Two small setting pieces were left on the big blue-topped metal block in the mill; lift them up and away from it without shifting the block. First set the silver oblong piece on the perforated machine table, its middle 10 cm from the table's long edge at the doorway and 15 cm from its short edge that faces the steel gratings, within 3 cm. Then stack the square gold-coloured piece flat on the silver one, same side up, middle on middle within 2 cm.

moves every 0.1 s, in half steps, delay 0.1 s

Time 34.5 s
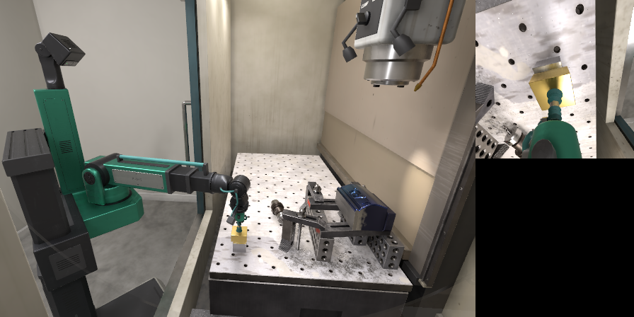C520 R503645444500600500400500509040e479597451

R501492502
R500480500
R500464500
R500446500
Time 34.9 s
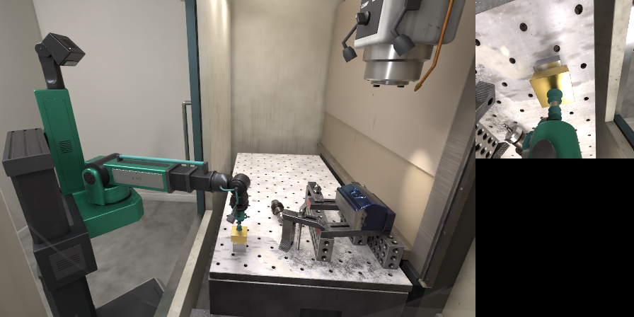C520 R503643444500600500400500509040e479595451

R500428500
R500418500
R500422500
R500438500
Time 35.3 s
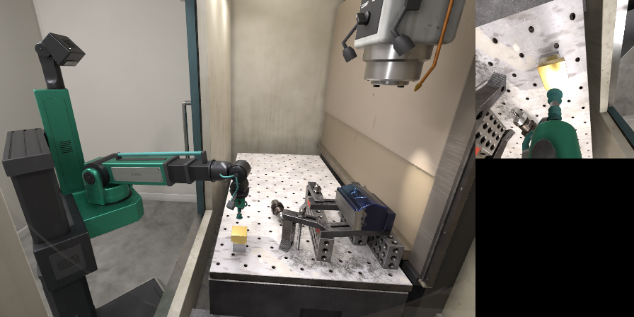C520 R503628444500600500400500509040e480583451

R500458500
R500476500
R500490500
hold
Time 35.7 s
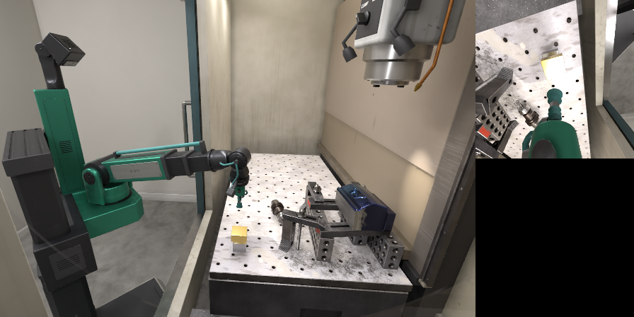C520 R503618444500600500400500509040e480574451

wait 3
R502500499
R502502499
hold
hold
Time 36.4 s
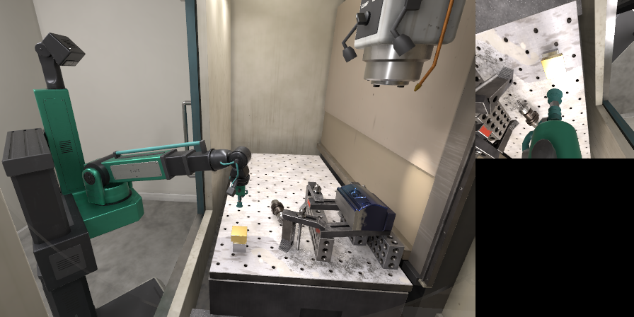C520 R503617444500600500400500509040e480574451

hold
hold
hold
hold
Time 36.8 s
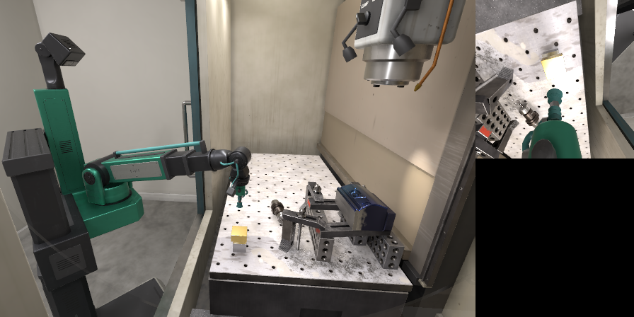C520 R503618444500600500400500509040e480574451

hold
hold
hold
hold
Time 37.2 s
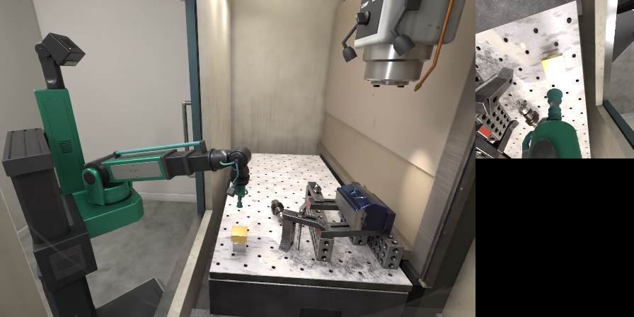C520 R503618444500600500400500509040e480574451

done
